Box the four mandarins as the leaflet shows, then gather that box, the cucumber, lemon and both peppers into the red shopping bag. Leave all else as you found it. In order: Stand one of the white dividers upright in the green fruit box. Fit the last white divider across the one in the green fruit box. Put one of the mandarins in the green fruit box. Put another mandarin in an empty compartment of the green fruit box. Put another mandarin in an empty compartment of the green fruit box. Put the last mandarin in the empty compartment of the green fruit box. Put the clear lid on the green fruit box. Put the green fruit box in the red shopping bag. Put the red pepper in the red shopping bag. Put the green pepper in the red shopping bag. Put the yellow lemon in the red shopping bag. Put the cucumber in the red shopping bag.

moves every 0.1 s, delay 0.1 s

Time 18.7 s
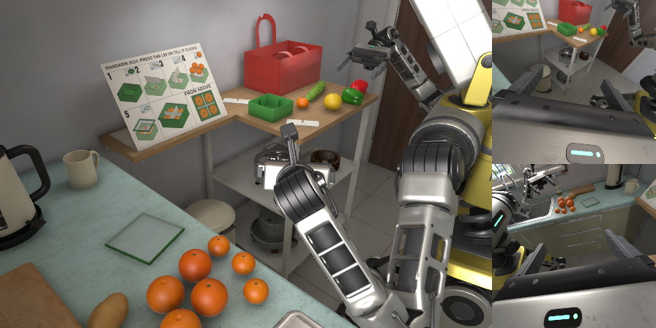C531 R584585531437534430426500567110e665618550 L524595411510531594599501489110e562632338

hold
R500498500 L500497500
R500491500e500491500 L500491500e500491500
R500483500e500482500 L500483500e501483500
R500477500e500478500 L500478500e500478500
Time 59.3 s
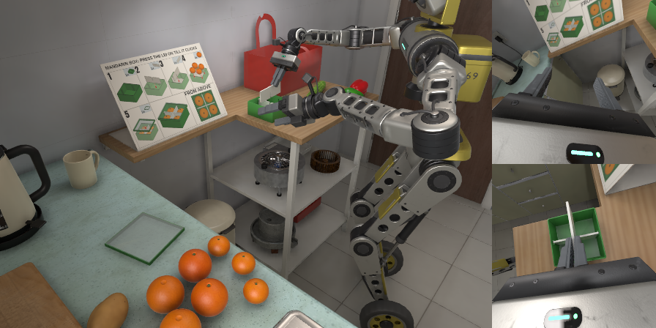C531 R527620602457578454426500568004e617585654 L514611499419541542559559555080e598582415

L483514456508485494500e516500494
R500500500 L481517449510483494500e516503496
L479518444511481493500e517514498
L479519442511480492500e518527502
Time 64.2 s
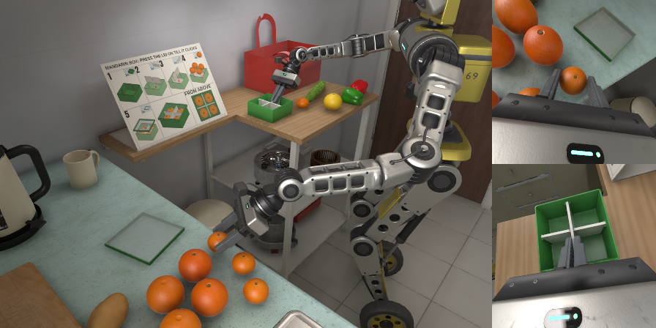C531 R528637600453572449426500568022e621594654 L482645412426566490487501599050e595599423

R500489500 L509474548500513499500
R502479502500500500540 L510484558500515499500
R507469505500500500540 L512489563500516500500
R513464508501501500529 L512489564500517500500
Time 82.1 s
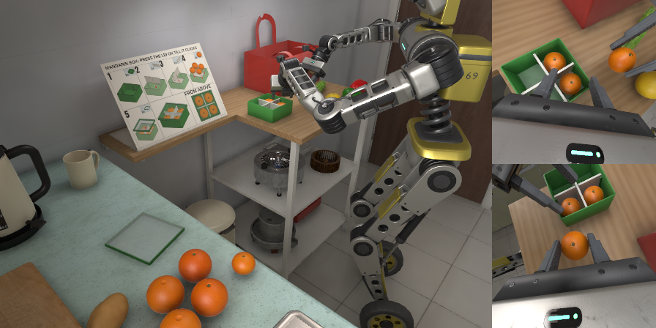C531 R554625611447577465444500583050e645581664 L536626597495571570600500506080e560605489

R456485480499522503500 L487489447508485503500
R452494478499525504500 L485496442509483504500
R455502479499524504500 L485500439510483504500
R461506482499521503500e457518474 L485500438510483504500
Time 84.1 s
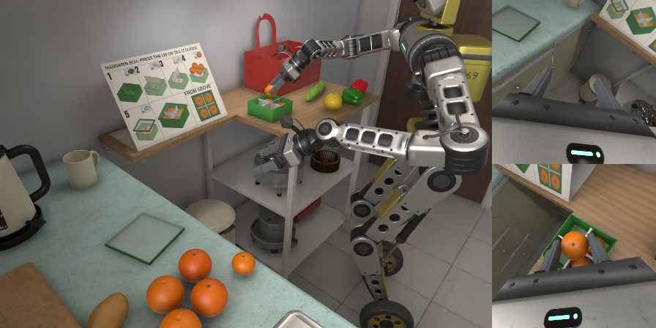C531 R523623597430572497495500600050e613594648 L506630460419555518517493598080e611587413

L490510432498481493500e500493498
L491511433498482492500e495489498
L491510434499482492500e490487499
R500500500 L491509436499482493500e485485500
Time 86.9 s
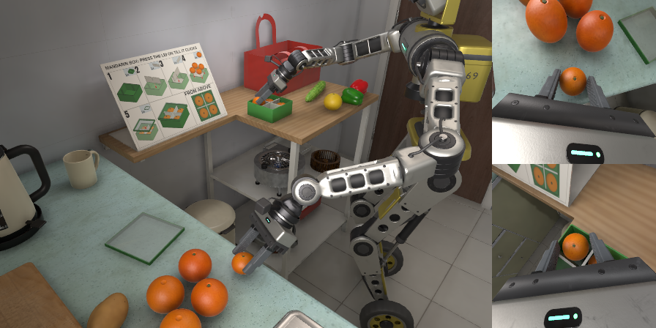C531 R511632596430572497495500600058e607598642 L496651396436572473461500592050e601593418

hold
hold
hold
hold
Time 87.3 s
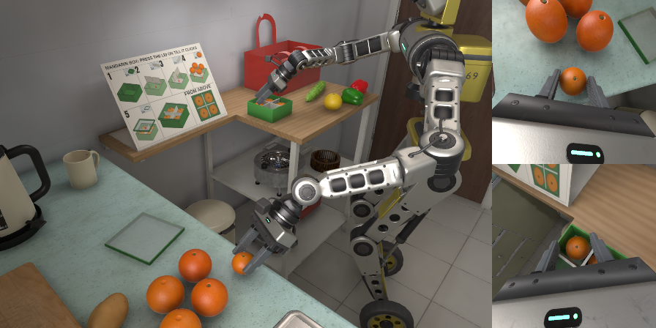C531 R511632596430572497495500600058e607598642 L496651396436572473461500592050e601593418

hold
hold
hold
hold
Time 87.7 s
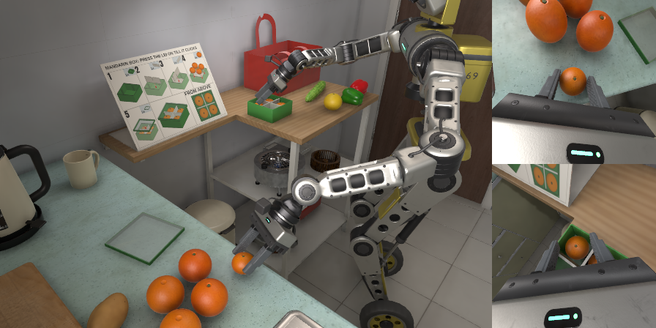C531 R511632596430572497495500600058e607598642 L496651396436572473461500592050e601593418

hold
hold
R501491500 L500489500
R504481501500499500500 L500476503
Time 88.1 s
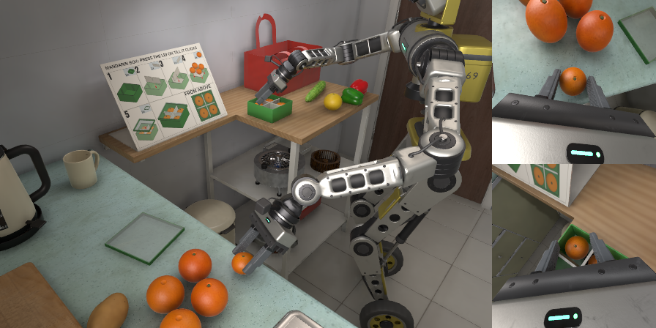C531 R511632596431572497496500600058e607597642 L497651396436572473461500592050e601592417

R512475507500494500500 L501464515498503500500
R521478515500488500500 L503462530496506500500
R530486522500482500500 L505468545494508500500
R536495527500478500500 L506476555494509499500
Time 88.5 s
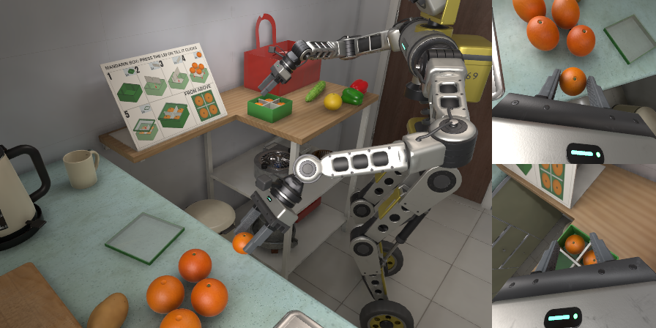C531 R518623600431572488483500599058e616591651 L497636405434571473466504594050e603579413

R535500526500478501500 L506480559493510499500
R530500522499481501500 L506480559493511500500
R522500517499486501500 L506482559494512500500
R514500512500490500500 L506483559494512500500
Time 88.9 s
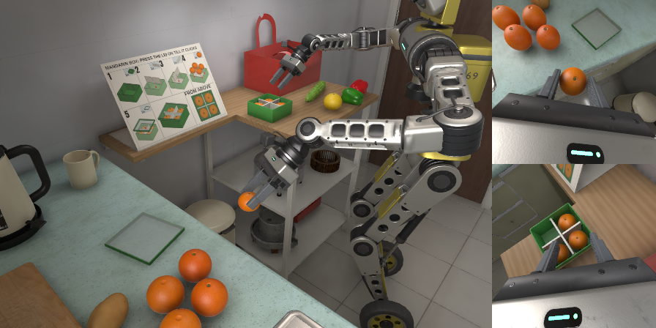C531 R532622611437571468455500589058e633586660 L501628431431568477481515597050e602580413

R507500506500495500500 L506485561495513500500
L506487562496514499500
L507490563497516499500
L507492564498517499500
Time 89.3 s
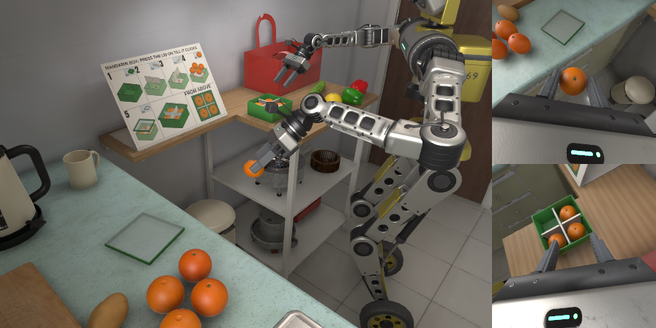C531 R535622613439570464449500586058e635585661 L504621458428568486502522598050e596592419

L507494564499518498500
L507495564500519498500
L508497564500519498500
L509498565501520497500
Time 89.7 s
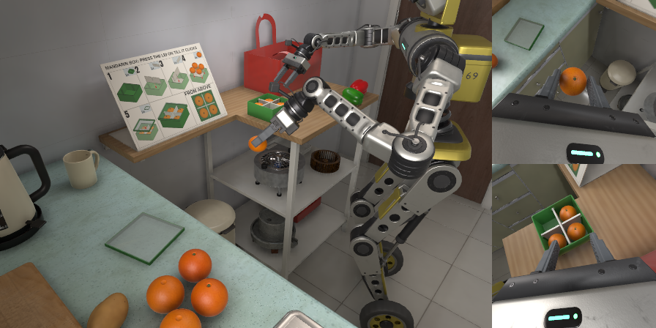C531 R535622613439570464449500586058e635585661 L507619486428569505529523593050e586602430

L509499566502521497500
L509501565502522497500
L510502565502522496500
L510502565503522496500
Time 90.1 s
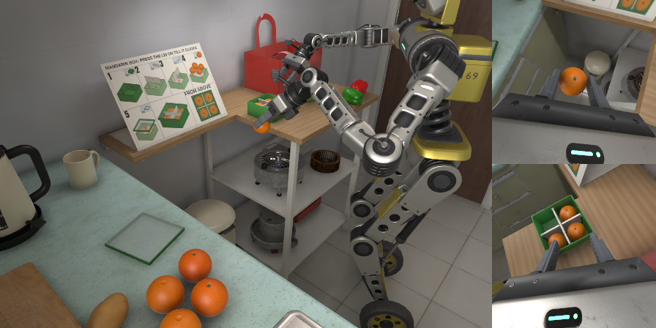C531 R535622613439570464449500586058e635585661 L511619515437572528558520579050e576608443

L510503564503522496500
L511504564504523496500
L512504564504523496500
L512504564504523496500
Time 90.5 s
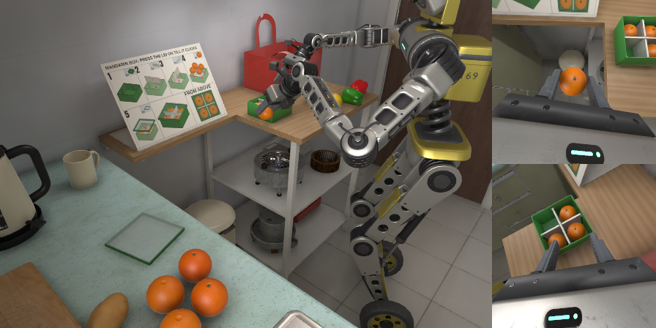C531 R535622613439570464449500586058e635585661 L516620544455574550583512555050e568610459

L512504563504523495500
L512504562504523495500
L511503557503521496500
L509503550503518497500
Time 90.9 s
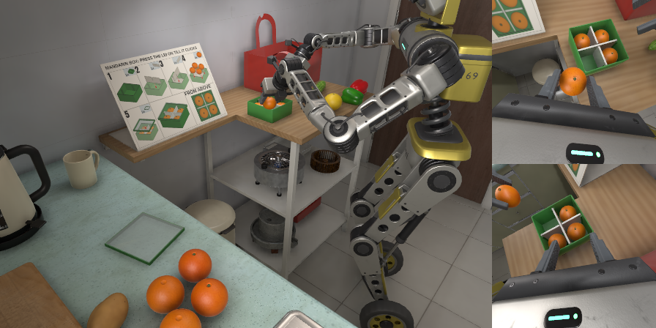C531 R535622613439570464449500586058e635585661 L522622572481574565597504523050e562608479

L507502537503514497500
L505501525502509498500
L502501512501504499500
hold
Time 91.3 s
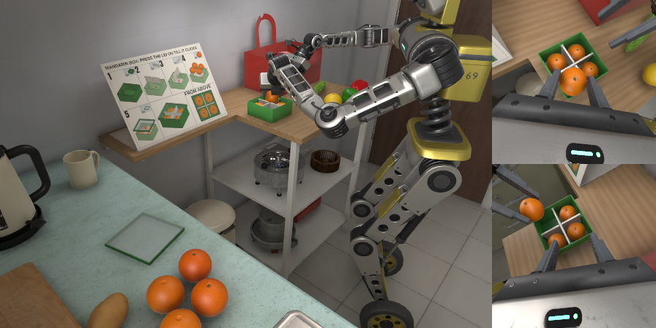C531 R535622613439570464449500586058e635585661 L525623587497572569600500505050e561605489

hold
hold
hold
L499507500
L499514501
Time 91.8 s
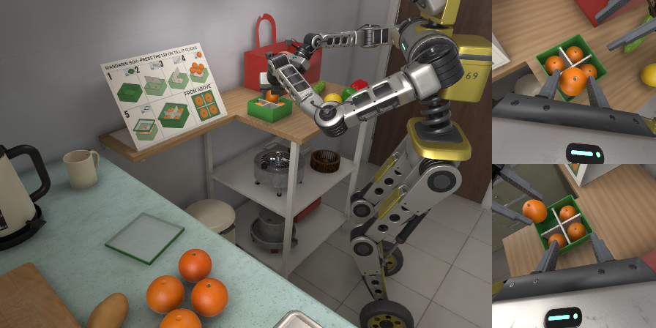C531 R535622613439570464449500586058e635585661 L525623587497572569600500505050e561606489

L500516502
L500515501
L500513500
L500511500
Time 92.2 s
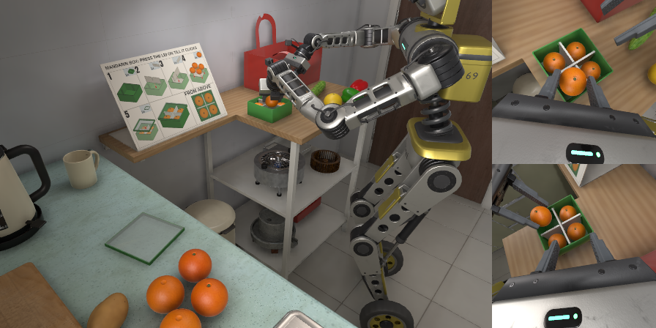C531 R535622613439570464449500586058e635585661 L525630587497572569600500505050e563608489

L500506500
L500502500500500500510
L500500500500500500508
hold
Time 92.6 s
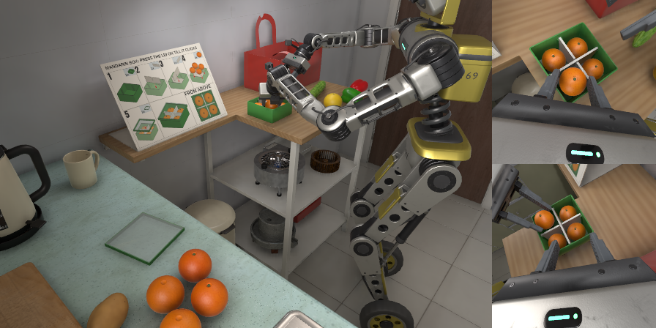C531 R535622613439570464449500586058e635585661 L525632587497572569600500505060e563609489

hold
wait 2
L500489498e499499501
L500478497
L500476497
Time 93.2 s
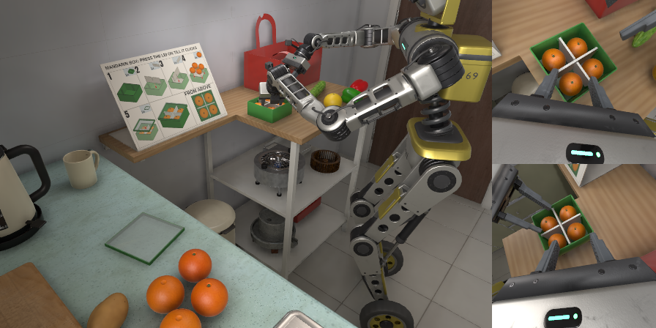C531 R535622613439570464449500586058e635585661 L525629587497572569600500505058e563608489

L500480497
L500488498
hold
hold
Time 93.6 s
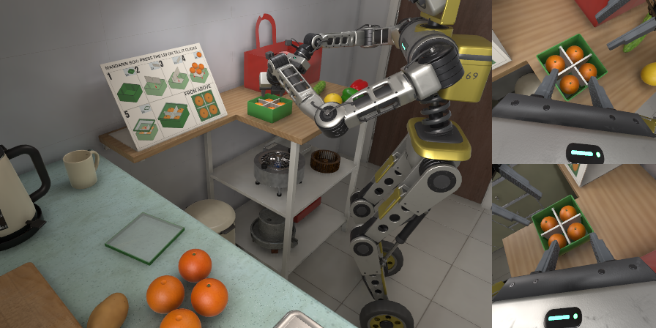C531 R535622613439570464449500586058e635585661 L525622586497572569600500505058e561606488

hold
B500500502
B501500507
B501500515
B502500524
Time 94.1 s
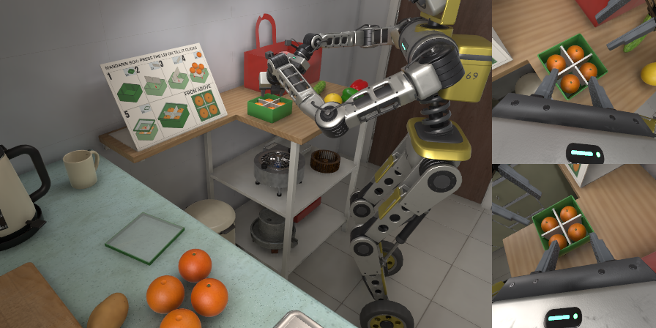C531 R533622612439570463448500585058e632585661 L524622584496572569600500506058e562606487

R500500499 L500500499 B502500532
B503500540
R499500499500499500500 B503500547
B504500553
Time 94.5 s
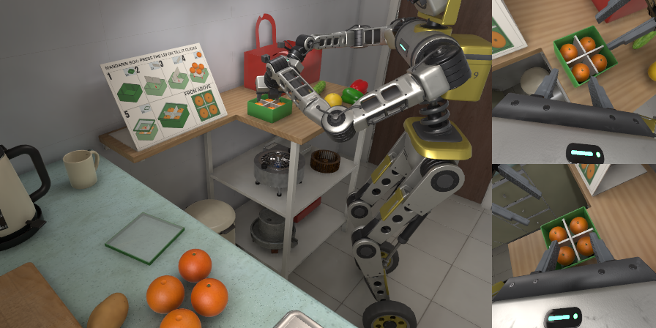C531 R525622599444570456439500579058e615585658 L518622570488572568599500517058e567606477

L500500499 B504500559
B505501564
R500500499 B505501569
B505500573
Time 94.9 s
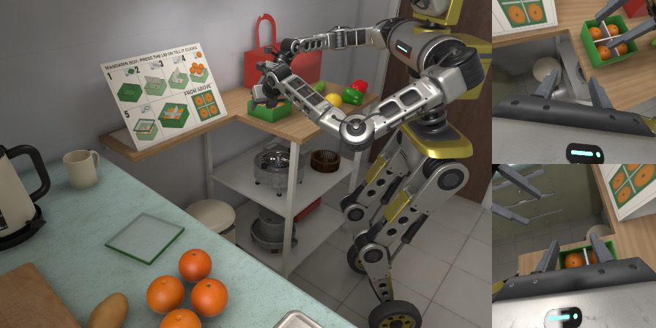C531 R513622574453570446425500566058e590585649 L512622545476572565594500535058e578606461

B505500577
L500500500 B506500579
B506501581
B506501581
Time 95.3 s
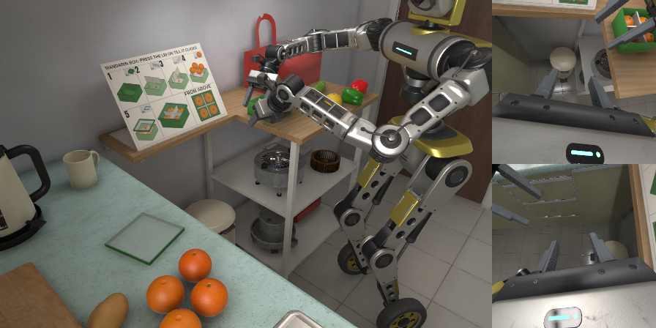C531 R505622541467570437411500546058e561585631 L511622512461572558583500556058e595606446

B505500581
B505500581
B506500579
B506501576
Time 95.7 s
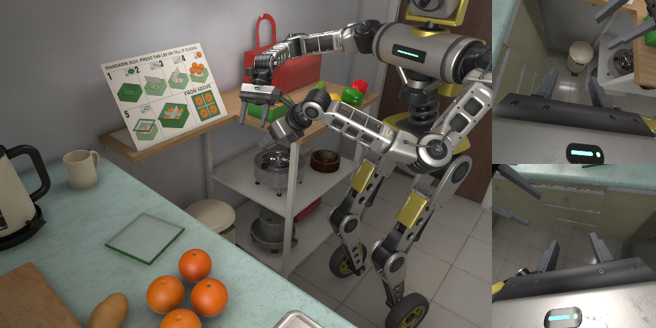C531 R505622505484570431403500523058e538585607 L518622479448572546566500575058e616606436

B505501573
B505500569
B504500564
B504500558
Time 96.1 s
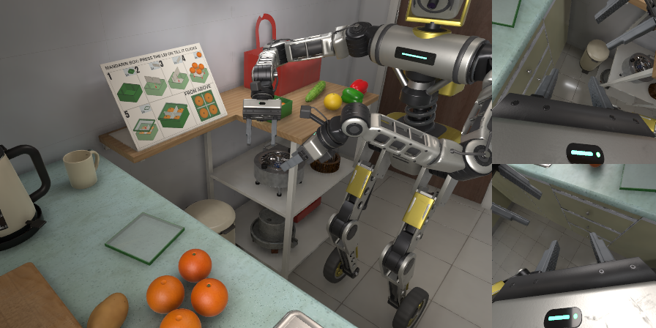C531 R513622474500570429400500501058e523585581 L531622451439572534548500588058e635606431

B504500552
R500500501 B503500545
L499500501 B503500538
B502500531
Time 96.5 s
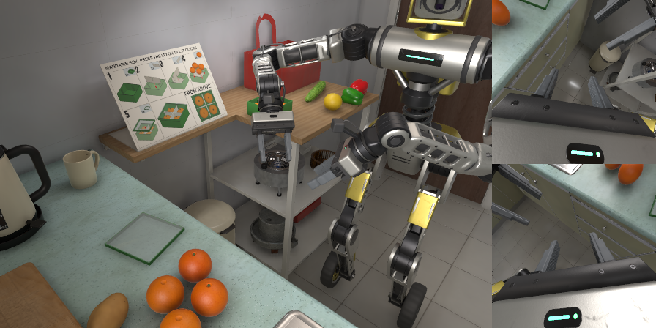C531 R522622454510571430401500485058e516585563 L544622434435572524534500594058e648606430

B502500523
B501500515
R499499501 L499500501
B504500498
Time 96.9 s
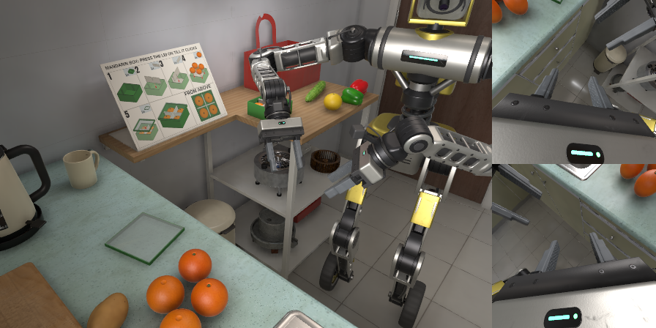C531 R527622446515570431402500479058e514585557 L549622428433572520528500596058e653606431

B511500489
B521500479
R499501500 L499501499 B531499470
B540499462
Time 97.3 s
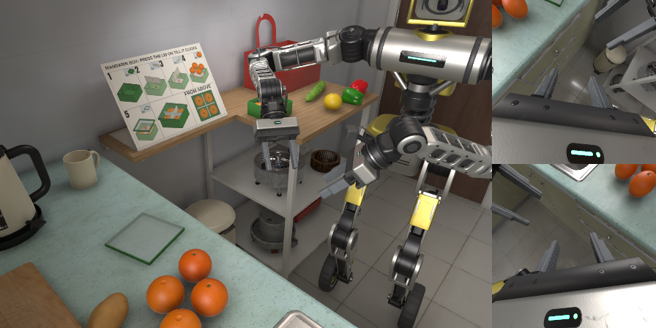C531 R519622447511570430401500484058e511585557 L541622428434572523533500595058e642606423

L498501500 B547498454
R499501500500501500500 B553498448
B558497443
B562496438
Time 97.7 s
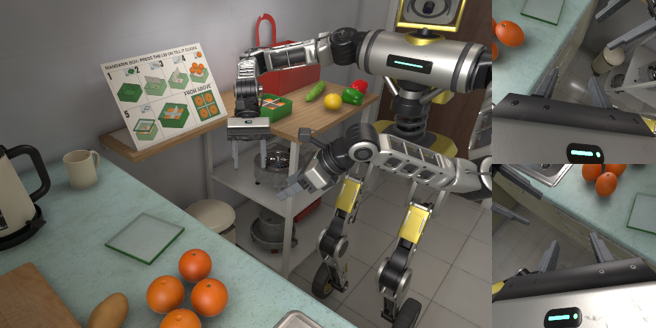C531 R495622448500570429400500499058e503585559 L514622426438572532546500589058e611606406

L500500500500501500500 B566496435
B567496434
B567496433
L500500501 B566496434
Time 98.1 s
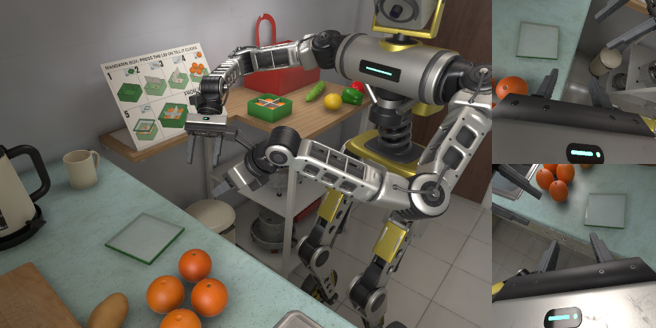C531 R463622456486570430402500519058e493585563 L477622430446572544564500577058e568605391

B564496437
B560496441
B555497446
B548498452
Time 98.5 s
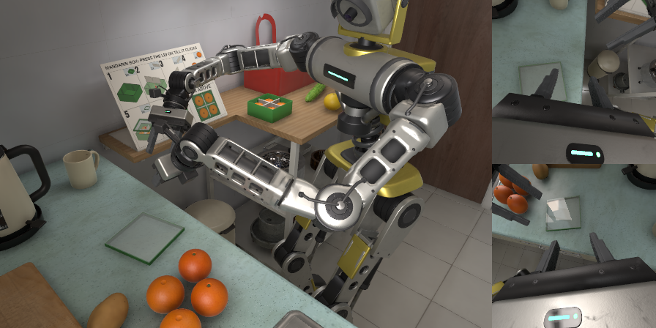C531 R435622469473570434407500538058e485585569 L444622441456572554577500564058e527605386

B541499459
B533499467
R501500499 L501499499 B525499476
B515500485
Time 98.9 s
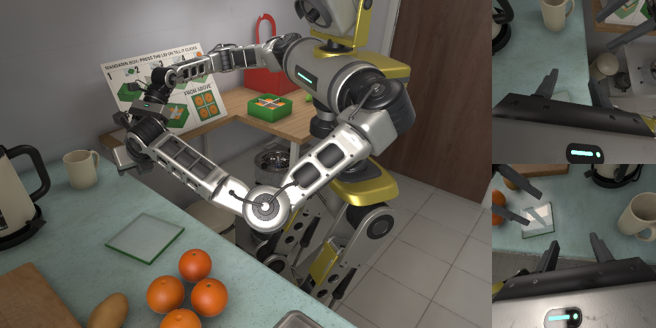C531 R419622480466570438412500548058e481585572 L424622451463572558584500554058e503605386

R501499499 L501499499500499500500
B500500507
B500500520
B501500534
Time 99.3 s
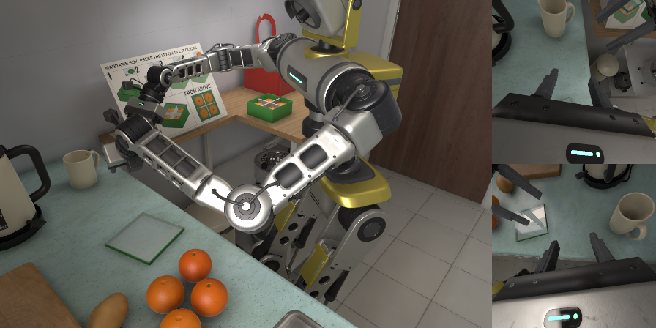C531 R417622479466570438412500548058e478585571 L423622451462572558584500555058e504605384

R499501498500499500500 L499501498 B501500546
B500500556
L500500499 B500500564
B500500570
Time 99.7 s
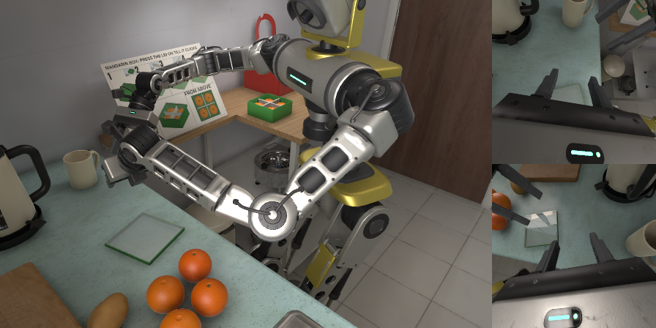C531 R417622458476570433406500534058e462585556 L427622430454572552575500567058e518606377

R500500499 B500500572
L501500500 B500500572
B500500569
L500500500 B500500563
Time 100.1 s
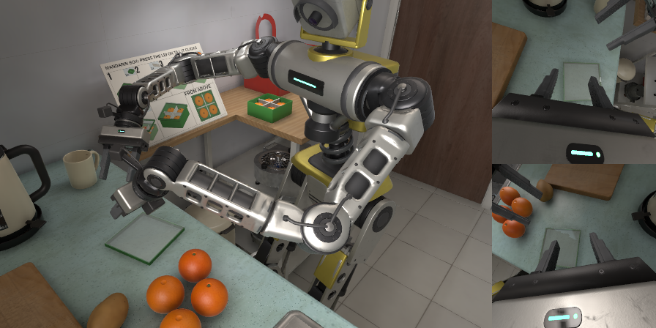C531 R423622427491570429401500512058e445585533 L439622403444572540558500581058e540606371

B500500555
R500500501 B500500544
B500500532
L499500501 B500500518
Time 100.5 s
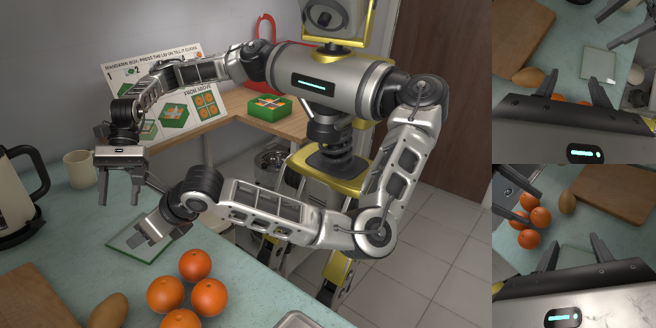C531 R431622407502570429400500497058e437585517 L450622385438572531545500589058e554606369

R499500501
R499500502 L499500502
hold
L500500500
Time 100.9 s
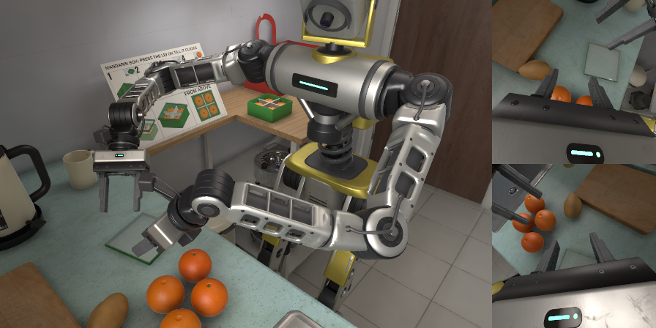C531 R432622405504570429400500495058e437585516 L452622384437572530543500590058e555606369

hold
hold
L500500500
B500500491
B500500475
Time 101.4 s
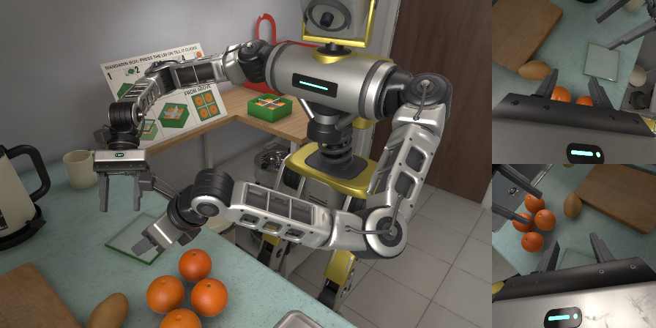C531 R432622405504570429400500495058e437585517 L452622384438572530543500590058e554606369

R499500501 L499500501 B500500459
R499500502 L499500502 B500500450
B500500452
B500500465
